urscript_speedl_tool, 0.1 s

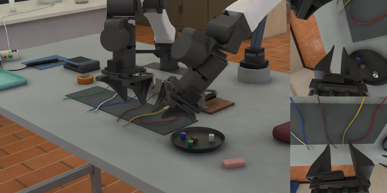R -45 422 1188, -5 99 -9, 81 -1 -59, 56. L 18 404 1043, -64 77 7, 77 63 12, 26. Camera 1293, -1 33 94, 100 4 0

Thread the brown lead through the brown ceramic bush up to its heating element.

speedl(in_tool([-0.004, -0.017, 0.000, -0.04, 0.01, -0.17]), a=5) # right
rq_move(65) # right
speedl(in_tool([-0.013, 0.033, -0.031, -0.53, -0.38, -0.09]), a=5) # left
rq_move(169) # left
